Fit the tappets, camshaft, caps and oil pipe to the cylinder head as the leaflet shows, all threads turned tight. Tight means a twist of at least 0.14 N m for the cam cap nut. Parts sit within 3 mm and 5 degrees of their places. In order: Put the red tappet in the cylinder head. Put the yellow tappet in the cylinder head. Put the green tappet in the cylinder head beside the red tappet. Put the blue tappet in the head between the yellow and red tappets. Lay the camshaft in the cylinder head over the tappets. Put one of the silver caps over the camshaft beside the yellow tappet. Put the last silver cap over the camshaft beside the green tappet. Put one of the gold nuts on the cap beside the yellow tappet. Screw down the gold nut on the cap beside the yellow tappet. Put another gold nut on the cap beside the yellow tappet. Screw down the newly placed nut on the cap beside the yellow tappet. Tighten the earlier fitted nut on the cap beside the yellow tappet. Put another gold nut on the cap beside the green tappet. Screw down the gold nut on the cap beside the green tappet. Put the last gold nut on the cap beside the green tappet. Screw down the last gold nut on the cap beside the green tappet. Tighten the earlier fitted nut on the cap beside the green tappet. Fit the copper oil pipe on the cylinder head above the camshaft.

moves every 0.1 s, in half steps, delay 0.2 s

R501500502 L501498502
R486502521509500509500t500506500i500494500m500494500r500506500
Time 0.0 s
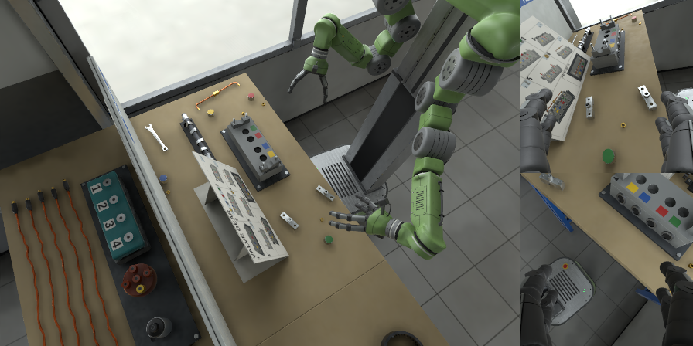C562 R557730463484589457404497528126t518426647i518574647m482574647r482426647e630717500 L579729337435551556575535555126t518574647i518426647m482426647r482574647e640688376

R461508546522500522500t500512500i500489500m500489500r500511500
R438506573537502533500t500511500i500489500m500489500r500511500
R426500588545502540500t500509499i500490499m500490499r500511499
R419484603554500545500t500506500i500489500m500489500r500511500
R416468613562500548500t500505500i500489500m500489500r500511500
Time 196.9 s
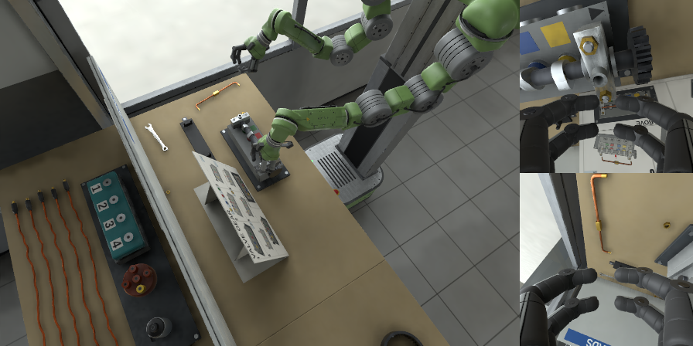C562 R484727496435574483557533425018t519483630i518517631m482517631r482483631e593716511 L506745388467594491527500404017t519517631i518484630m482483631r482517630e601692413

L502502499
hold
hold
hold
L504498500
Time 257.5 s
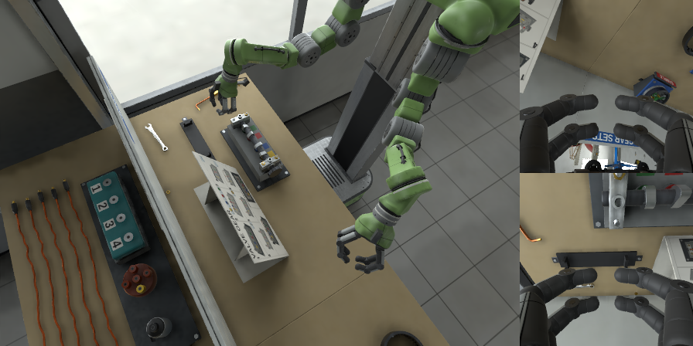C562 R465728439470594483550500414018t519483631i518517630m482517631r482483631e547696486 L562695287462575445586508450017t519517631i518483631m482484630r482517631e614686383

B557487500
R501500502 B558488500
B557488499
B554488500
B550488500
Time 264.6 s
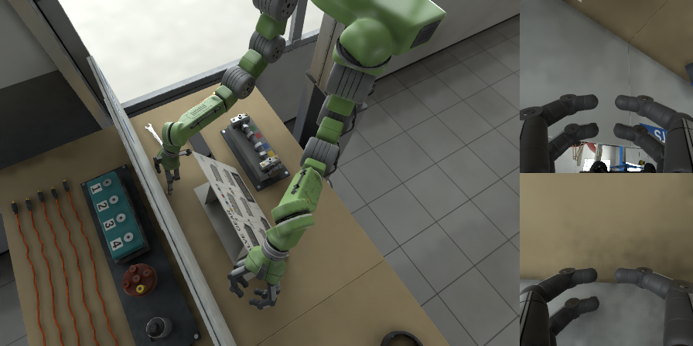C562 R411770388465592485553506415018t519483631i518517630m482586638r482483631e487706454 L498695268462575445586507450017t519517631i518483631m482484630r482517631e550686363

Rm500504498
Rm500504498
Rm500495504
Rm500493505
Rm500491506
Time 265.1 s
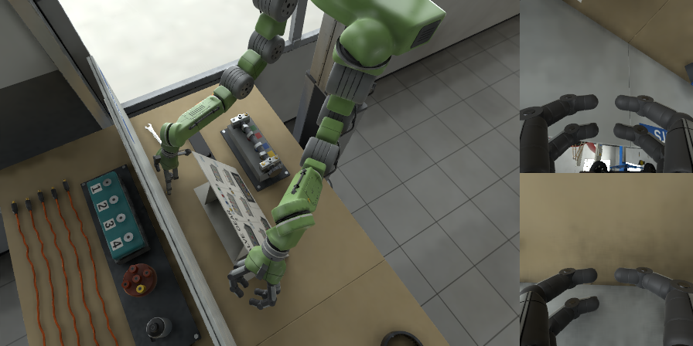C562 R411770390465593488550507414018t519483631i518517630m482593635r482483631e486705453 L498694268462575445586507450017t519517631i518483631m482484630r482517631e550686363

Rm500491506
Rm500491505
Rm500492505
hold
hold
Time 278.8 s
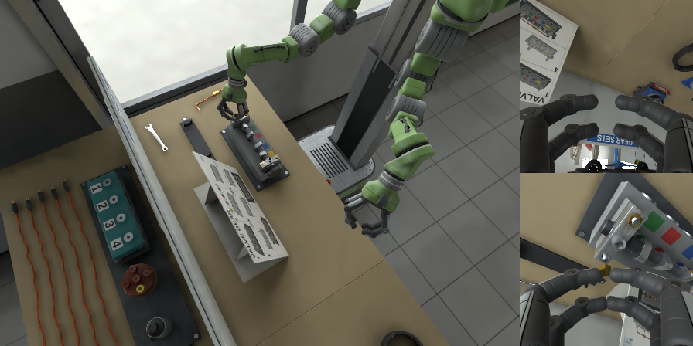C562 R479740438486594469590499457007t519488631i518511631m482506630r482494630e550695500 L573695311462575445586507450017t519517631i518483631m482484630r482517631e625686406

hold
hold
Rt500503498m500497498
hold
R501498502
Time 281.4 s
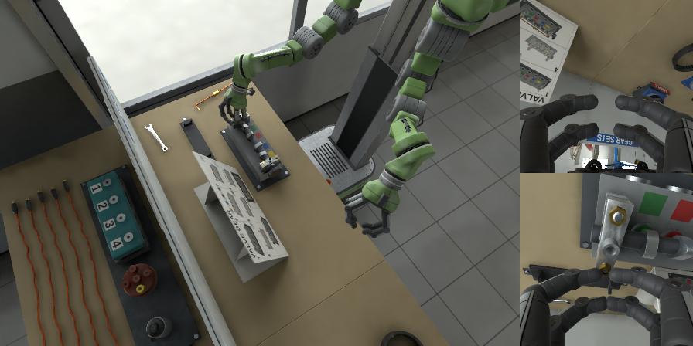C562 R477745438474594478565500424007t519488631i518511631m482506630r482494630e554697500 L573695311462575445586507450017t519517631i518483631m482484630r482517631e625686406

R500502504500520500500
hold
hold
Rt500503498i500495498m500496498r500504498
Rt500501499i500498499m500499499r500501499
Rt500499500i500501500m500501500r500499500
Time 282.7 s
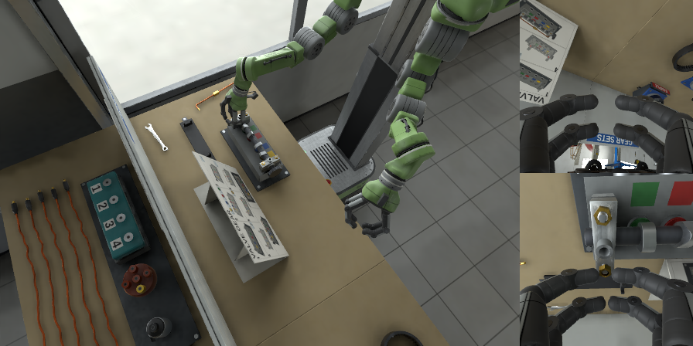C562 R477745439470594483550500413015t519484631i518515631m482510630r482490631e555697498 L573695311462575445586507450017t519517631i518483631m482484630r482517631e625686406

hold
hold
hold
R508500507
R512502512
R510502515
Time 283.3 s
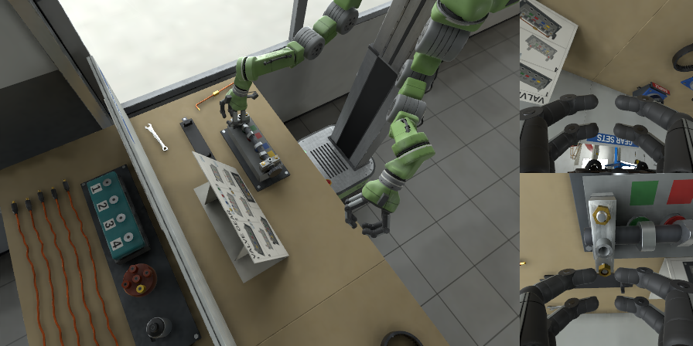C562 R477745439470594483549500413018t519483631i518517631m482517631r482483631e555697498 L573695311462575445586507450017t519517631i518483631m482484630r482517631e625686406

R502498517
R491500513
R482500504
R477500498
R475498499
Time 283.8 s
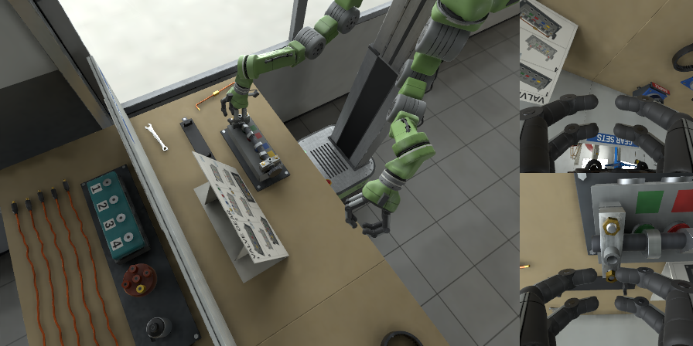C562 R477745442470594483550500413020t519483631i518519631m482517631r482483631e555698500 L573695311462575445586508450017t519517631i518483631m482484630r482517631e625686406

R478500504i500497499
R482502504i500496499
R501502484
R521500465500500500500i500496499
R530498470i500498500
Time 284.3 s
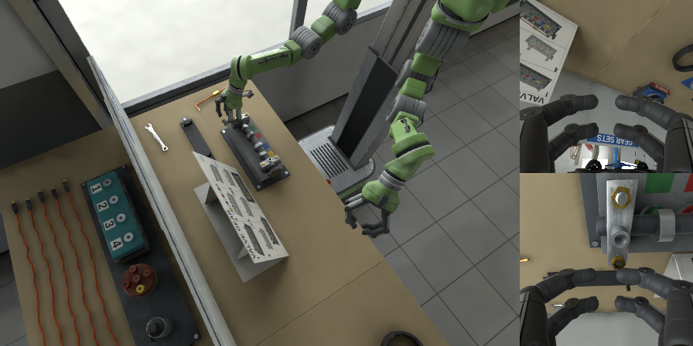C562 R472745441470594483549500413019t519483631i518518631m482517631r482483631e552696498 L573695311462575445586507450017t519517631i518483631m482484630r482517631e625686406

R527496491i500501500
R523498506
R525502510
R528506511t500505498
R524504513t500507497
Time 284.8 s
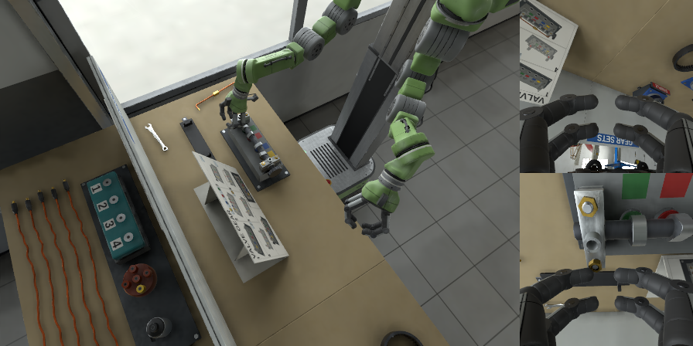C562 R477745436469594483550500413022t518478633i518517630m482517631r482483631e554696497 L573695311462575445586507450017t519517631i518483631m482484630r482517631e625686406

R506502521t500507497
R487500529t500507497
R478500522
R476500510t500499501
R476498501
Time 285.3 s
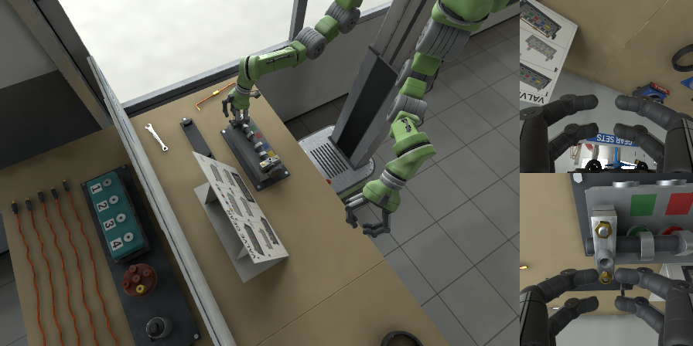C562 R478745441470594483550500413016t518485629i518517630m482517631r482483631e557698500 L573695311462575445586508450017t519517631i518483631m482484630r482517631e625686406

R476498501t500497501i500498500
R478502504
R484502504i500496500
R504502485
R522500464i500497499
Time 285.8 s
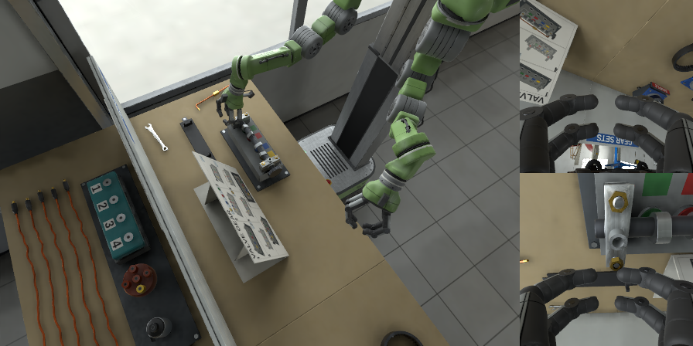C562 R472745441470594483549500413020t518483630i518519631m482517631r482483631e552696498 L573695311462575445586508450017t519517631i518483631m482484630r482517631e625686406

R530498470i500499500
R527496491i500501500
R523498506i500501500
R524502508
R526506512t500505498
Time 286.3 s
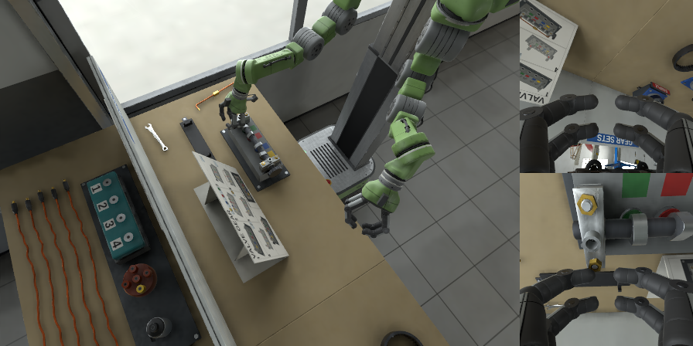C562 R476745436469594483549500413020t518480632i518516631m482517631r482483631e554696496 L573695311462575445586507450017t519517631i518483631m482484630r482517631e625686406

R524504513t500507497
R506504521t500508497
R487500529
R478500522
R476500510t500499501
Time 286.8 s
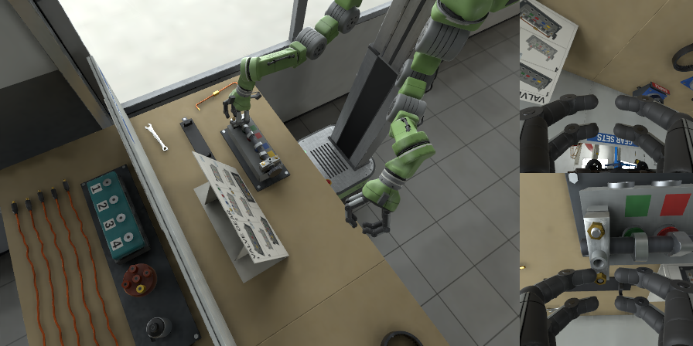C562 R479746440470594483550500413017t518484630i518517631m482517631r482483631e557698499 L573694311462575445586507450017t519517631i518483631m482484630r482517631e625686406

R476498501t500497501
R477498503
R478500504
R484502504i500496499
R501502484
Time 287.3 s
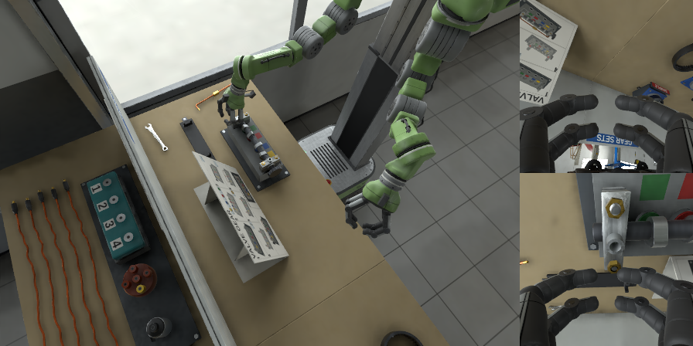C562 R474745441470594483549500413021t518483630i518520631m482517631r482483631e553696499 L573695311462575445586508450017t519517631i518483631m482484630r482517631e625686406

R521502465i500496499
R530498471i500499500
R529496490
R522498505i500501500
R524502508
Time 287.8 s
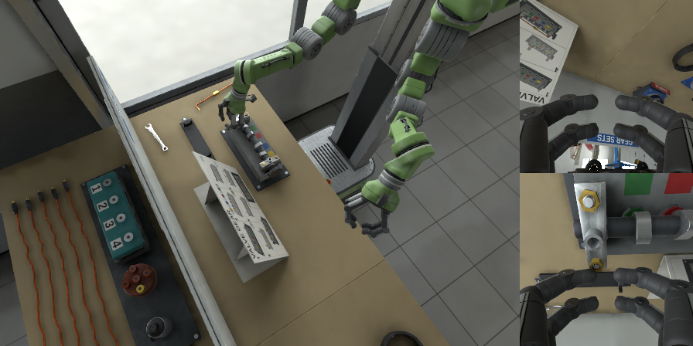C562 R476745436470594483549500413018t518482631i518516630m482517631r482483631e553695496 L573695311462575445586507450017t519517631i518483631m482484630r482517631e625686406

R529504513t501505498
R527506513t501507497
R507504523t500508497
R488502530t500507497
R476500523t500503499
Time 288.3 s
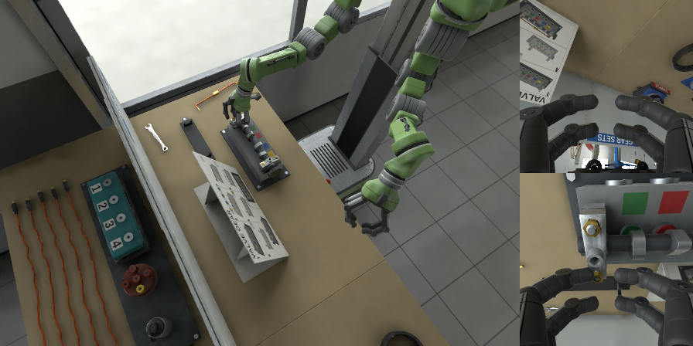C562 R480746439470594483550500413020t519480632i518517630m482517631r482483631e557698499 L573694311462574445586507450017t519517631i518483631m482484630r482517631e625686406

R475500508t500499501
R475498499t500497501
R476498501
R478498504
R483500506i500496499
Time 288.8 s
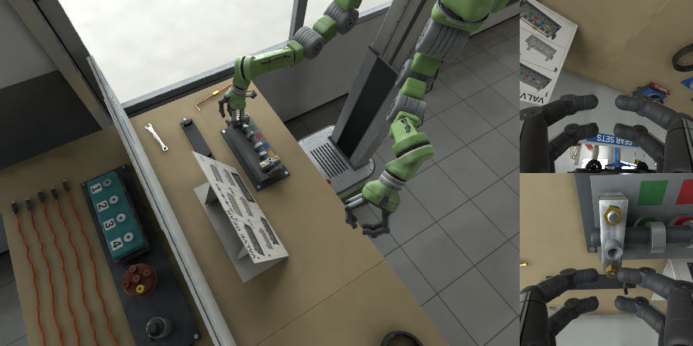C562 R474746441470594483549500413021t519483630i518520631m482517631r482483631e553696499 L573695311462575445586508450017t519517631i518483631m482484630r482517631e625686406

R496500491i500495499
R509500478
R512498479i500499500
Ri500501500
R503498501
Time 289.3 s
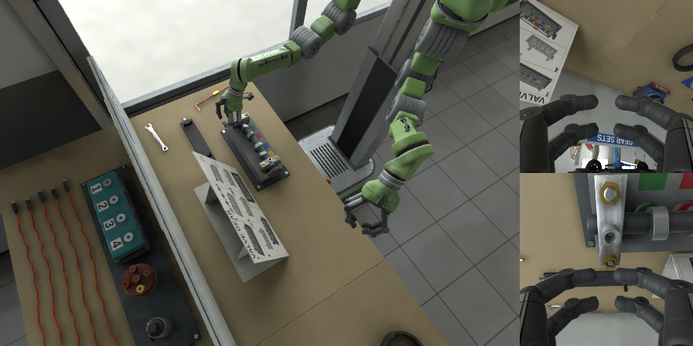C562 R473746438470594483549500413017t519483630i518516630m482517631r482483631e552695497 L573695311462575445586507450017t519517631i518483631m482484630r482517631e625686406

hold
R501498502
R507498496
R515498490
R521498494
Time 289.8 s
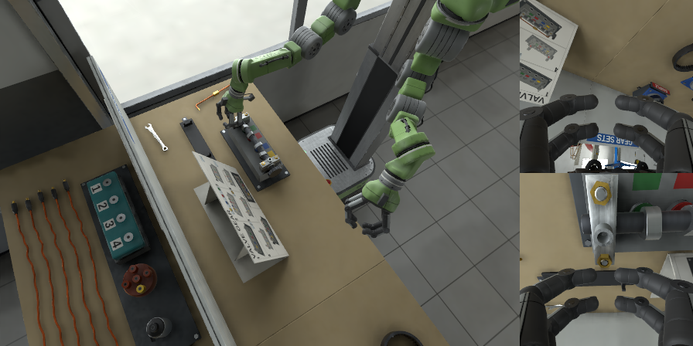C562 R473746437470594483549500413018t519483630i518517630m482517631r482483631e552695496 L573695311462575445586507450017t519517631i518483631m482484630r482517631e625686406

R521498503
R521500507
R525506510t500502500
R529508514
R531508518t500506498
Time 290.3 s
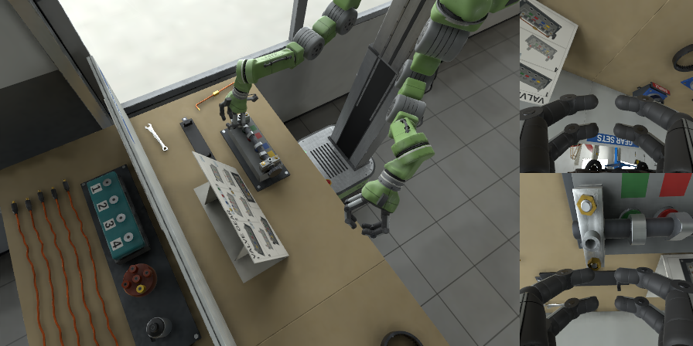C562 R476745436469594483550500413021t518479632i518517630m482517631r482483631e554696497 L573695311462575445586507450017t519517631i518483631m482484630r482517631e625686406

R512504523t500507497
R487500529t500506497
R475500521t500501499
R473502509t500499501
R476500501t500498501
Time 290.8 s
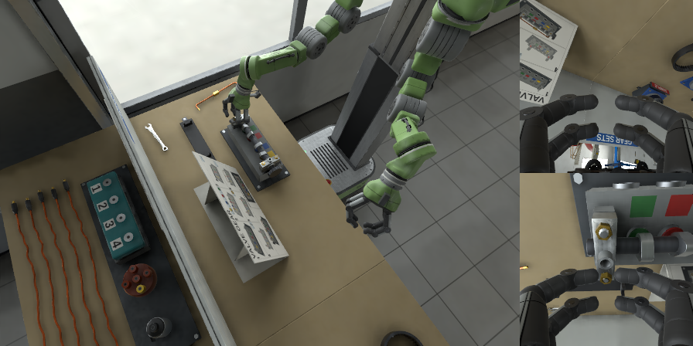C562 R479745442470594483550500413016t518485630i518517630m482517631r482483631e557698500 L574694311462575445586508450017t519517631i518483631m482484630r482517631e625686406

R477500503
R478498504i500497500
R484500504i500496499
R501502484i500495499
R521502465i500496499
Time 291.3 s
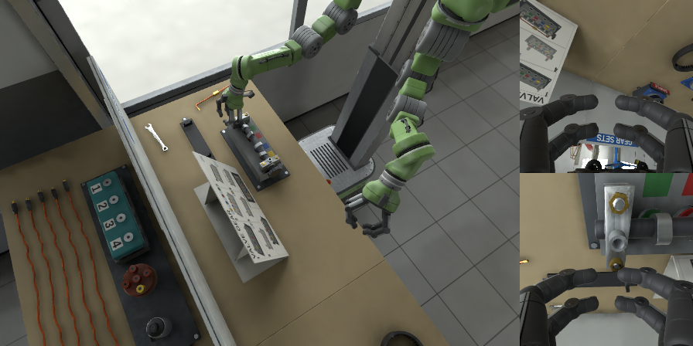C562 R473745441470594483549500413020t518483631i518520631m482517631r482483631e553696499 L573695311462575445586508450017t519517631i518483631m482484630r482517631e625686406

R530500471i500498500
R529496490i500501500
R525498505
R524502508
R528504511t500505497
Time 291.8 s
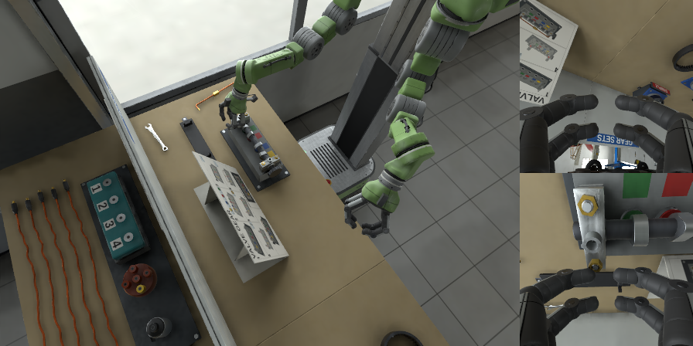C562 R477745436469594483549500413022t518479633i518516630m482517631r482483631e555696497 L573695311462575445586507450017t519517631i518483631m482484630r482517631e625686406

R523502511t500507497
R506502521t500508497
R486500529
R476500523t500503499
R476500510t500498500
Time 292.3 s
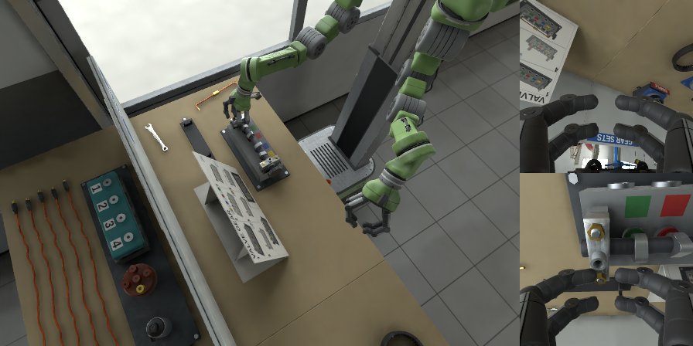C562 R480746440470594483550500413017t518484630i518517630m482517631r482483631e557698499 L573694311462575445586507450017t519517631i518483631m482484630r482517631e625686406

R478498500t500497501
R476498501i500498500
R478500504
R482500504i500496499
R501502484i500495499
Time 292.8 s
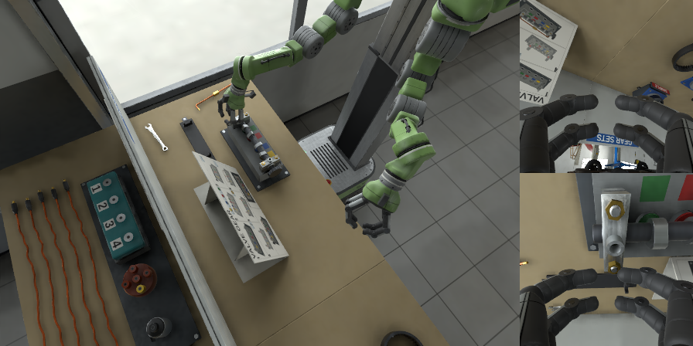C562 R474746441470594483549500413021t518483630i518520631m482517631r482483631e554696499 L573695311462575445586508450017t519517631i518483631m482484630r482517631e625686406

R522500464i500495499
R530498471i500498500
R527496491i500501500e513510500
R522498505e513512507
R524502508t500502499e513512509
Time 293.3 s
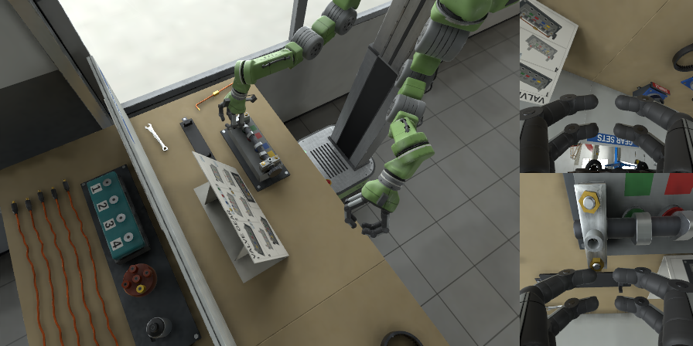C562 R476745436470594483549500413018t518481631i518515630m482517631r482483631e554696497 L573695311462575445586507450017t519517631i518483631m482484630r482517631e625686406

R528504511t501505498e516510510
R525504514t501507497e514510511
R506502521t500508497e504506513
R487502529t500507497e494504514
R476500523t500501499e486498507
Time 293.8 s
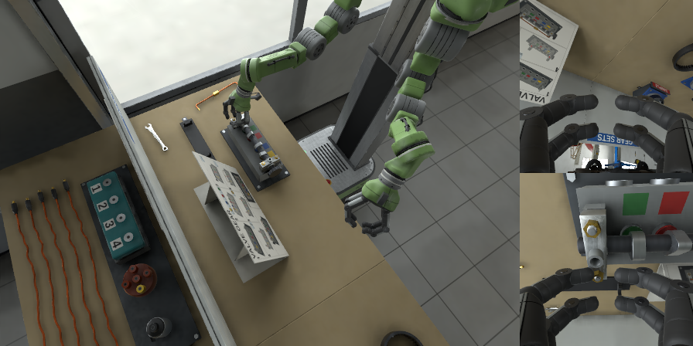C562 R480746439470594483550500413019t519481631i518517630m482517631r482483631e557698499 L573694311462574445586507450017t519517631i518483631m482484630r482517631e625686406

R476500510t500498501e481494498
R476498501e480490492
R476498501500500500500e480490492
R478498504e480492492
R484502504i500495499
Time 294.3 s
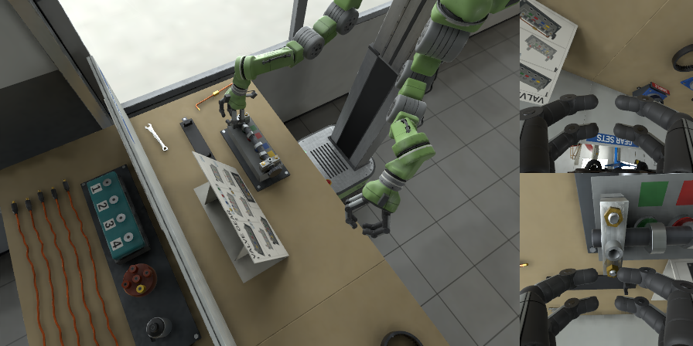C562 R474746441470594483550500413021t519484630i518520631m482517631r482483631e553697499 L573695311462575445586508450017t519517631i518483631m482484630r482517631e625686406

R501502484
R521502465i500496499
R530498470i500498500
R529496490i500501500
R525498505
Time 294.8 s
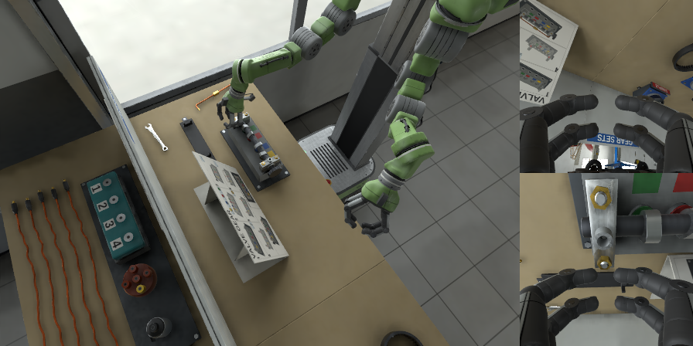C562 R475746436471594483550500413016t519483631i518516630m482517631r482483631e552696497 L573695311462575445586507450017t519517631i518483631m482484630r482517631e625686406

R525504510
R528508515t500504497
R528506515
R512502516t500507497
R495498518t500507497
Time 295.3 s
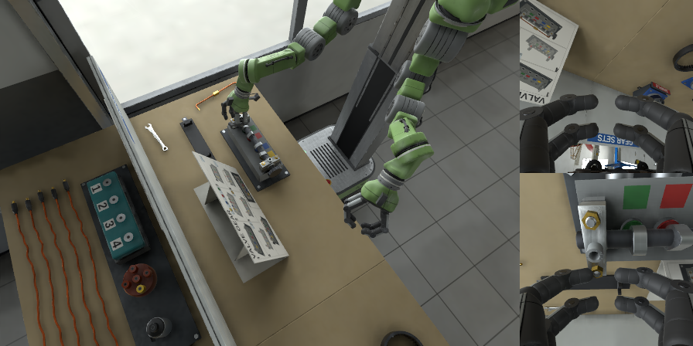C562 R479746438470594483550500413022t518479632i518517630m482517631r482483631e556697498 L572694311462575445586507450017t519517631i518483631m482484630r482517631e625687406

R489500514t500503499
Rt500499501
R498500505
Rt500498501
hold
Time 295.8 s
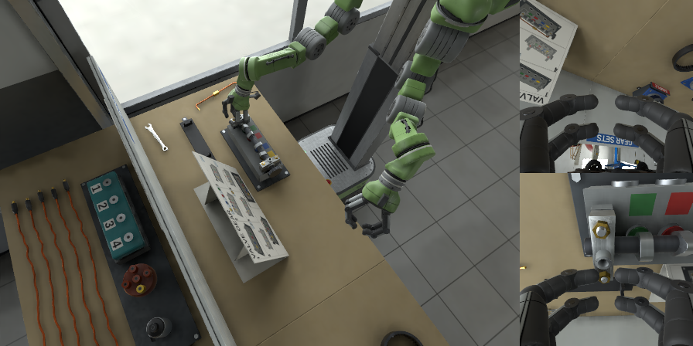C562 R479746440470594483550500413016t518485630i518517630m482517631r482483631e557698500 L573695310462575445586507450017t519517631i518483631m482484630r482517631e625686406

hold
R498500510
R492500515
R486500512
R481500503
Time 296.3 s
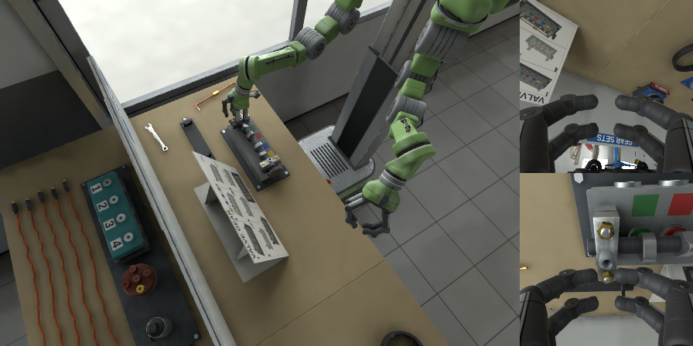C562 R478746442470594483550500413018t518483631i518517630m482517631r482483631e557698500 L573695311462575445586508450017t519517631i518483631m482484630r482517631e625686406

R478498500
R473498500i500497500
R475500504i500496499
R482504504i500494499
R502502486 L500496504
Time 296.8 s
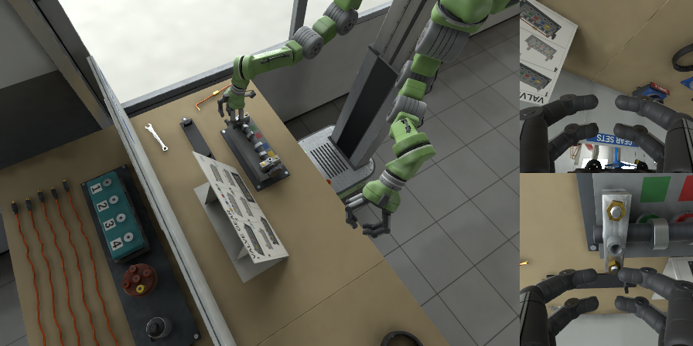C562 R473746441470594483550500413022t518483631i518521631m482517631r482483631e552696499 L573695310462575445586508450017t519517631i518483631m482484630r482517631e625686406

R521500465i500495499
R530498470i500497500
R527496491i500501500
R523498506
R525502510
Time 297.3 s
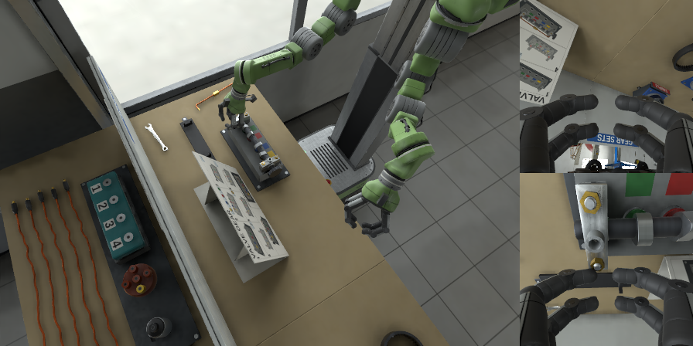C562 R476746436470594483549500413016t518482631i518514630m482517631r482483631e553696496 L573695311462575445586507450017t519517631i518483631m482484630r482517631e625686406

R526506512
R522504513t501506497
R504502522
R486500529t500506497
R476500523t500501500
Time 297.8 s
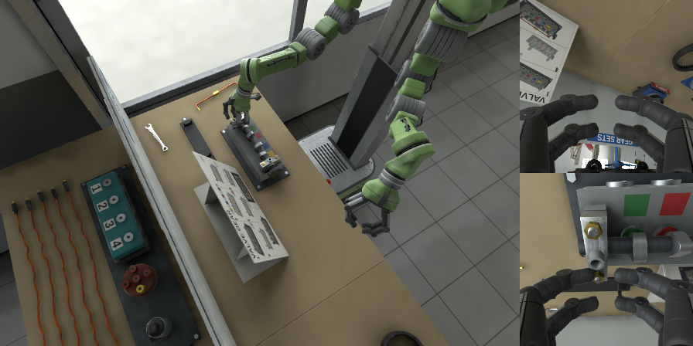C562 R480746439470594483550500413018t519482631i518516630m482517631r482483631e557698499 L573694311462575445586507450017t519517631i518483631m482484630r482517631e625686406

R476500510t500499501
R476498501t500498501
R474498502i500498500
R476500505i500496500
R482504504
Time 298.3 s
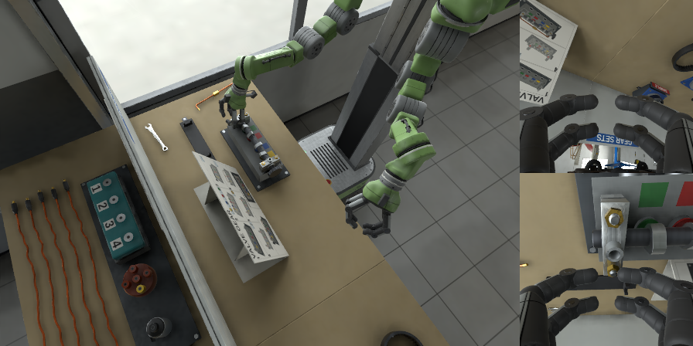C562 R475746441470594483550500413021t519484630i518520631m482517631r482483631e554697500 L573695311462575445586508450017t519517631i518483631m482484630r482517631e625686406

R501502484i500494499
R521502465i500495499
R530498471i500497499
R527496491i500500499
R523498506i500502500
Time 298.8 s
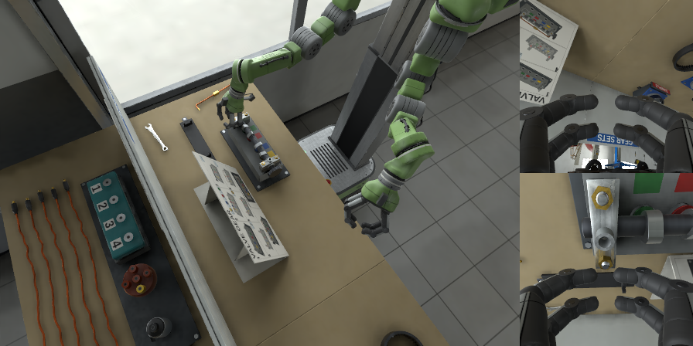C562 R474747437471594483550500413016t519483630i518515631m482517631r482483631e552696497 L573694311462575445586507450017t519517631i518483631m482484630r482517631e625686406

R524502508
R526504512t500504498
R521502512t500506498
R504502521t500506498
R486500529t500506497
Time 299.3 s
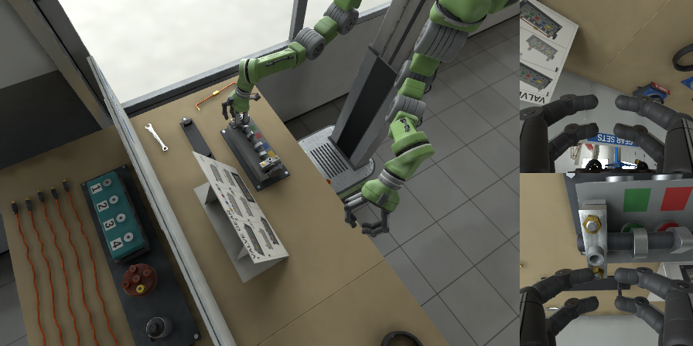C562 R479746438470594483550500413021t518480632i518517630m482517631r482483631e556697498 L573694311462575445586507450017t519517631i518483631m482484630r482517631e625686406

R477500525t500501499
R476500510t500498500
R476498501t500498501
R476498501
R478500504i500495499
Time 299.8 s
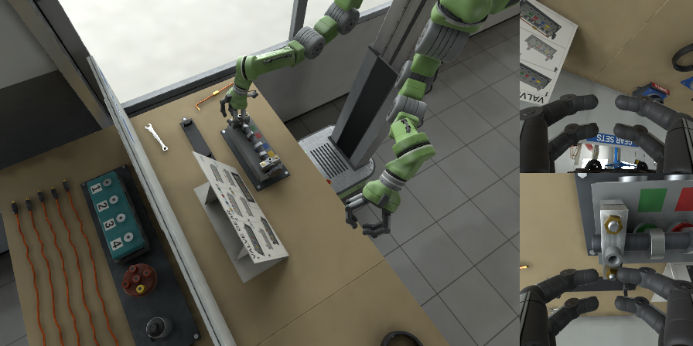C562 R476746441470594483550500413020t518484630i518520631m482517631r482483631e555698500 L573694311462575445586508450017t519517631i518483631m482484630r482517631e625686406

R482502504
R501502484i500494498
R521502465i500495498
R530498471i500497499
R527496491i500501500
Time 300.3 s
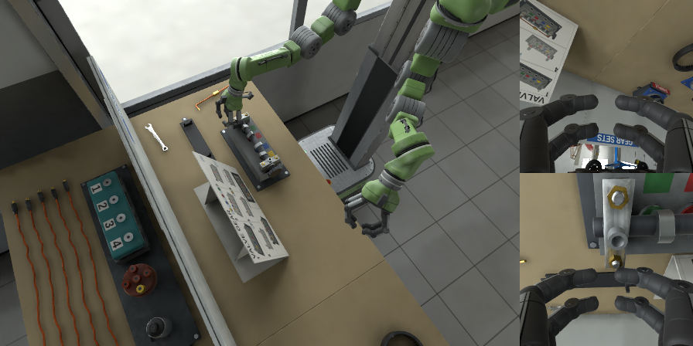C562 R473747439471594483550500413017t518483630i518516630m482517631r482483631e552696498 L573695311462575445586507450017t519517631i518483631m482484630r482517631e625686406

R523498506i500502501
R525504510
R528506515
R529506519501500497500t501505497
R518506531t501507496
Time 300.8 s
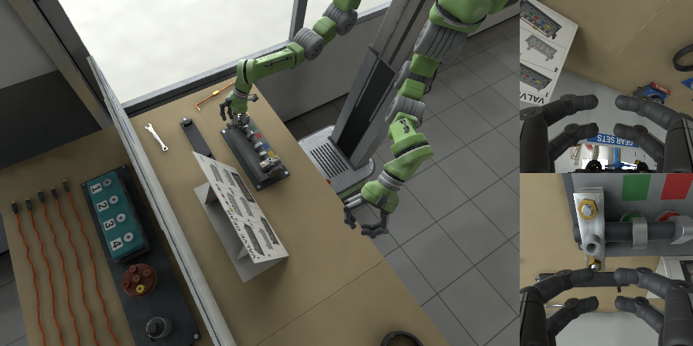C562 R477745436469594482550500413022t518479633i518516630m482517631r482483631e555697497 L572695310462575445586507450017t519517631i518483631m482484630r482517631e625686406

R497502535t500507496
R477500525t500502499
R472502507t500499501
R472502498
R470498499t500498501
